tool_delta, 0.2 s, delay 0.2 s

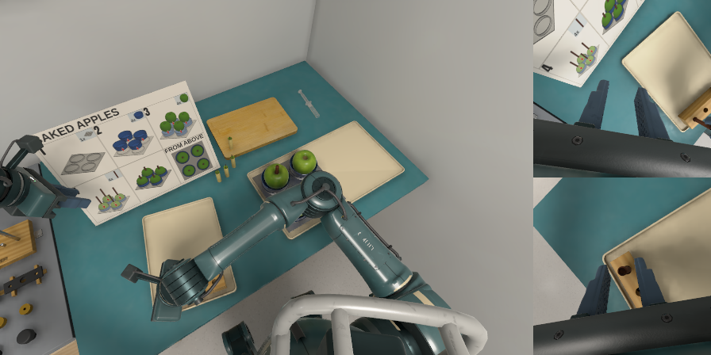R -231 661 69, -49 87 -2, -1 2 100, 31. L -406 525 251, 21 93 31, 83 0 -56, 32. Base. Camera 774, 2 86 51, 100 -2 0

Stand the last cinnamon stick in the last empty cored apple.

R498500504500500500475 L500500500 B500500500
